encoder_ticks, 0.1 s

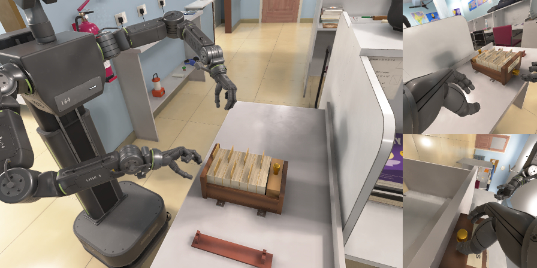R joints 43 29 -60 93 45 -24 -58, 603 4 40, 84 15 -52, -10 99 13, 52, tips 13 8 104, 20 73 105, 6 72 105, -8 34 54, -18 32 49. L joints 105 63 -116 97 100 -28 27, 585 248 140, 2 -43 -90, -99 15 -9, 28, tips 12 -19 104, 20 -59 105, 5 -59 106, -8 -34 55, -17 -32 50. Torso joints 707. Base. Camera 962 -442 598, -46 66 -59, 85 52 -8
2532,2375,1368,3109,2555,1776,1389,52,13,8,104,20,73,105,6,72,105,-8,34,54,-18,32,49,3239,2767,723,3155,3188,1729,2359,28,12,-19,104,20,-59,105,5,-59,106,-8,-34,55,-17,-32,50,707,0,0,2048

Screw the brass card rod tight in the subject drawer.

2479,2418,1425,3256,2484,1691,1460,60,13,3,104,20,76,105,6,76,105,-9,34,55,-18,32,50,3240,2767,722,3155,3187,1729,2361,28,12,-18,104,20,-59,105,5,-59,106,-8,-34,55,-18,-33,49,707,0,0,2048
